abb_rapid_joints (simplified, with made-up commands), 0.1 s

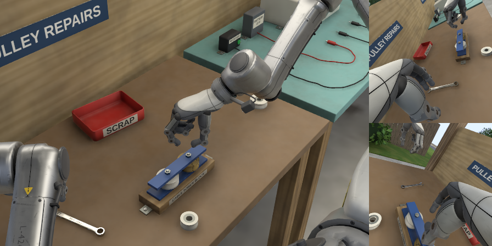R joints 111 59 -123 132 18 -27 105, 539 -21 140, 6 18 -98, 72 67 16, 12, tips 16 30 122, 18 71 124, 7 47 80, -11 43 71. L joints 43 77 -23 117 98 -72 -8, 586 325 181, 0 0 -100, -58 82 0, 47, tips 13 -19 134, 26 -82 135, 6 -82 135, -11 -44 71. Torso joints 669. Base. Camera 6 628 861, 50 -61 -61, -77 -64 1
T_ROB_R: MoveAbsJ [110.9,58.9,-122.8,131.9,17.9,-26.8,105.2], v10, fine, tool0;
T_ROB_R: g_MoveTo 12.1;
T_ROB_R: Set_thumb [16.4,30.4,122.0];
T_ROB_R: Set_index [17.8,70.6,123.6];
T_ROB_R: Set_middle [6.7,46.9,80.5];
T_ROB_R: Set_ring [-10.8,43.5,71.4];
T_ROB_L: MoveAbsJ [43.4,76.6,-22.9,116.8,97.9,-72.0,-7.8], v10, fine, tool0;
T_ROB_L: g_MoveTo 47.4;
T_ROB_L: Set_thumb [13.3,-18.6,134.2];
T_ROB_L: Set_index [25.5,-82.4,135.5];
T_ROB_L: Set_middle [6.5,-82.0,135.3];
T_ROB_L: Set_ring [-10.8,-43.6,71.3];
Set_torso [668.7];
Set_base [0.0,0.0,0.0];

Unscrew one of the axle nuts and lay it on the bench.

T_ROB_R: MoveAbsJ [113.8,56.9,-127.2,132.2,21.2,-32.3,114.7], v200, fine, tool0;
T_ROB_R: g_MoveTo 12.4;
T_ROB_R: Set_thumb [16.0,30.3,122.1];
T_ROB_R: Set_index [17.6,70.7,123.6];
T_ROB_R: Set_middle [6.6,46.9,80.6];
T_ROB_R: Set_ring [-10.5,43.5,71.8];
T_ROB_L: MoveAbsJ [43.3,76.6,-22.9,116.8,97.9,-72.0,-7.8], v10, fine, tool0;
T_ROB_L: g_MoveTo 46.9;
T_ROB_L: Set_thumb [13.6,-19.3,133.7];
T_ROB_L: Set_middle [6.4,-82.2,135.3];
T_ROB_L: Set_ring [-10.5,-43.6,71.7];
